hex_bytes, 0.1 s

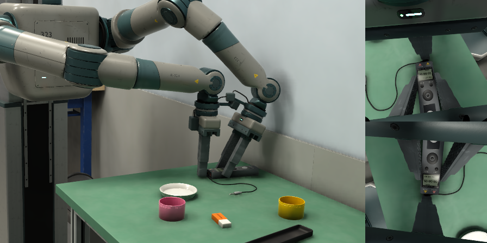R 73 448 1453, -2 100 -1, 24 0 -97, 0. L 135 446 1468, -42 90 -14, -32 0 95, 39. Base. Camera 465, 1 21 98, 100 -4 0

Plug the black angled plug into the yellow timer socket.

7AB806801800800800FFF7DC8047E0800800800C57800800800
